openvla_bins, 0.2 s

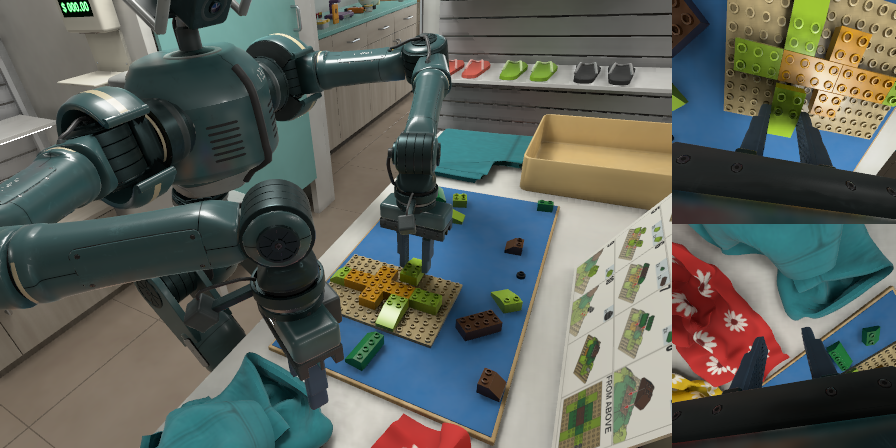R -32 174 482, 9 84 53, -48 -43 76, 40. L 141 68 768, 9 84 53, -85 -21 48, 30. Base. Camera 543, -9 -84 -53

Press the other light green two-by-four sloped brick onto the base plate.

128 128 128 128 128 128 94 128 128 128 126 128 129 1 128 128 128
